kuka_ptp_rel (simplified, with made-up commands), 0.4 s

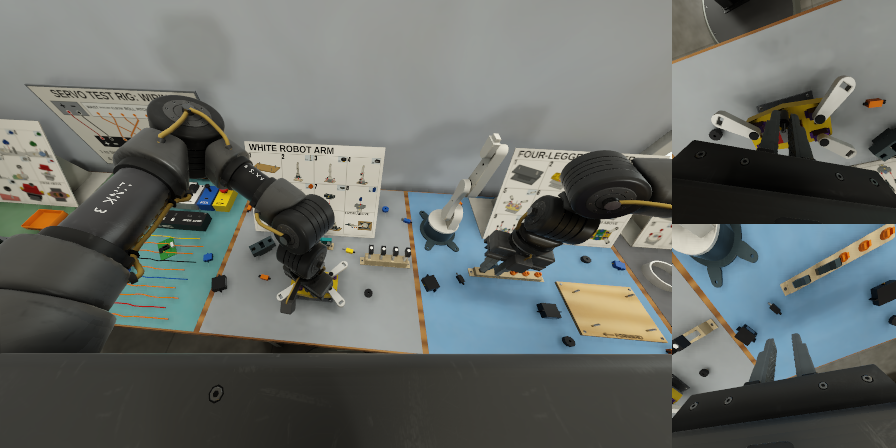R joints 105 64 -122 133 -72 -8 -5, 356 -393 944, 0 0 -100, -32 -95 0, 23. L joints 89 1 -115 126 -70 -16 -2, 321 65 882, 0 0 -100, 57 82 0, 13. Torso joints 787. Base. Head 0 55. Camera 122 0 1472, 57 0 -82, 0 -100 0

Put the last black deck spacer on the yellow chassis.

R: PTP_REL {A1 0.03, A2 -0.01, A3 0.01, A4 0.06, A5 -0.03, A6 0.01, A7 0.07}
L: PTP_REL {A1 0.03, A2 -0.03, A3 0.02, A4 0.01, A5 -0.07, A6 -0.04, A7 0.56}
L: GRIP(27.7)
